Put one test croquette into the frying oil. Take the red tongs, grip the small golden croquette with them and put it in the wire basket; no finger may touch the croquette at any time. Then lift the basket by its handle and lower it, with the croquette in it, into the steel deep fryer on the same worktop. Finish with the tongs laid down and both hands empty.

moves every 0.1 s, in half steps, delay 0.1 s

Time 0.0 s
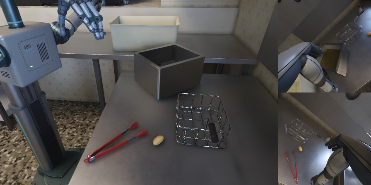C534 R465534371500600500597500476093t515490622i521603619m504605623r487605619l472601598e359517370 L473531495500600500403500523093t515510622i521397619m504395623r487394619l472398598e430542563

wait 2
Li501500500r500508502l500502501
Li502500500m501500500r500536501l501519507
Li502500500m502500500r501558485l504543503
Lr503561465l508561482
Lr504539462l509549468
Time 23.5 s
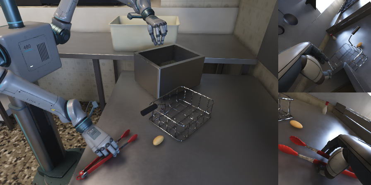C534 R474646367529595511570486430033t516521621i524570622m506569623r492529568l483531560e382545360 L524574470519595476452531582026t515473622i523432623m506431623r492469578l482468570e426509516

hold
Rt499506499i500498500m500496499r500501498
hold
Ri500497500l501500500
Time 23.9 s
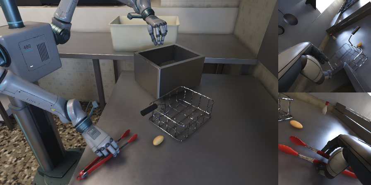C534 R474646367529595511570486430033t516522621i524570622m506569623r492529568l483531560e382545360 L524574470519595476452531582026t515473622i523432623m506431623r492469578l482468570e426509516

Rr500500497
hold
hold
R500476500
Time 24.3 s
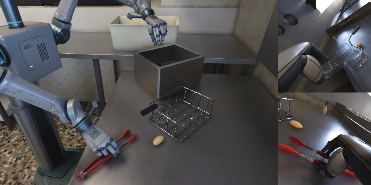C534 R474646367529595511570486430032t515522621i524569623m506568623r492529567l483531559e382545360 L524574470519595476452531582026t515473622i523432623m506431623r492469578l482468570e426509516

R502452500498500500500m500496499
R510442497494498501500r500500499l500500502
R520446496492494501500
R541450490484490501500t501506499i499498500m500496499
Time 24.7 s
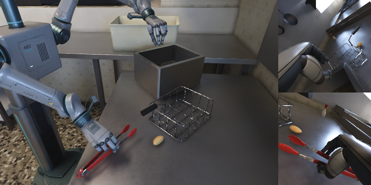C534 R474640367529595510571486431031t515522621i524569623m506568623r492529567l483531559e380539362 L524574470519595476452530582026t515473622i523432623m506431623r492469578l482468570e427509516

R561452484478486502500t501507499i499497500l501500501
R571454482474482502500m500496499r499500498l501500500
R573456481472482503500t501507499m500495499e543486550
R573456481472482503500i500497500e545492552
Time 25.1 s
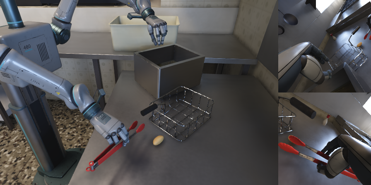C534 R486628363527596498578477442029t515524621i523567623m506567623r492529567l483531559e386534369 L524574470519595476452530582026t515473622i523432623m506431623r492469578l482468570e426509516

R573456481472480501500e543500548
R572458479472480501500t500507499i500496500m500495499r500501498e542508546
R569460482474484500500t499504500i500497500e540512543
R543474490484490499500t499503500i500498500m500497499r500501500l501500502
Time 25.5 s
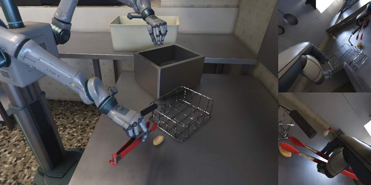C534 R502619358527594481586468460026t516525622i523566623m507565623r492529566l483531559e396533381 L524574470519595476452531582026t515473622i523432623m506431623r492469578l482468570e426509516

R514490497494496501500t499502499r500500502l501500504
Rt500502499i500500499r499500504l500500505
Rr499500504l500501505
Rt500503500m500498500r499501503l500501505
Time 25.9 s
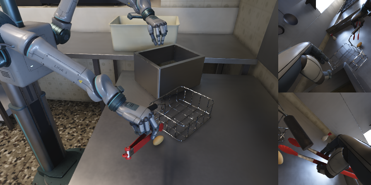C534 R508615357527593476588465466028t515522622i524566623m507565623r492529569l483531561e399534384 L524574470519595476452531582026t515473622i523432623m506431623r492469578l482468570e427509516

Rr500501503
R500512502t500502500m500499500r500500501l500500501
R499530506500500502500t500501499m500499499r500499498l500500498
R497542508500500504500t500500499i500501500m500501499
